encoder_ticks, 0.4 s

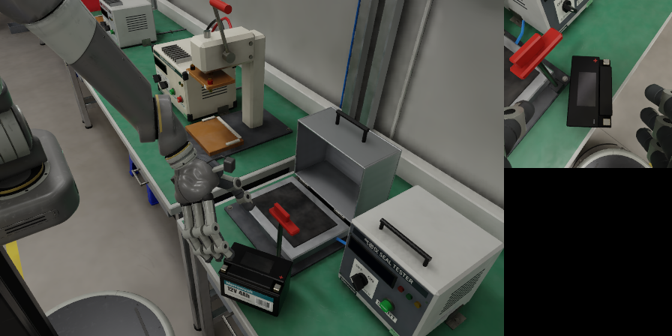R joints 83 23 58 145 80 -40 48, 419 -272 202, 32 -46 -83, -83 -56 0, 130, tips 0 -77 176, 30 75 178, 0 75 178, -30 76 178. Torso joints 776. Camera 152 -762 810, 42 65 -63, 84 -54 1
2990,2307,2710,3701,2961,1596,2589,130,0,-77,176,30,75,178,0,75,178,-30,76,178,776

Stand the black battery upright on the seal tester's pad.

2979,2369,2690,3686,2926,1549,2615,118,0,-71,176,30,68,178,0,68,178,-30,68,178,777
